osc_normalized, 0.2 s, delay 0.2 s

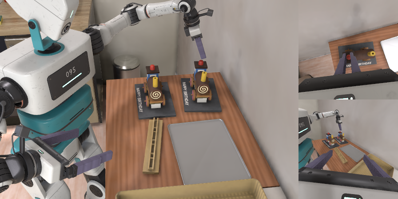R 400 -222 319, 21 91 -35, 98 -21 4, 128. L 412 595 195, 30 16 -94, 48 -88 0, 16. Base. Camera 846 -671 929, -40 69 -60, 87 49 -2

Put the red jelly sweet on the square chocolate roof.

[0.000, 0.000, 0.000, 0.000, 0.000, 0.000, -1.00, -0.062, -0.056, 0.156, 0.000, 0.000, 0.000, -0.34, 0.000, 0.000, 0.000]
